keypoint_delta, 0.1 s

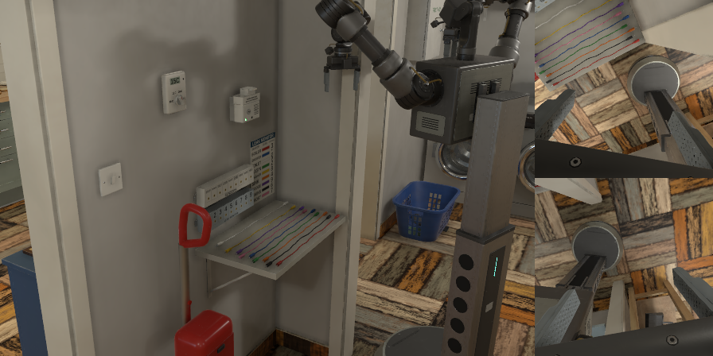R 759 301 2350, 0 100 0, 52 0 85, 110. L 284 388 2124, 0 100 -1, 95 0 32, 110. Base. Camera 966, 0 34 94, 100 0 0

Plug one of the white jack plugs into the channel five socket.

R501499497500501500500500500 L501499497500501501500501501 B551501523
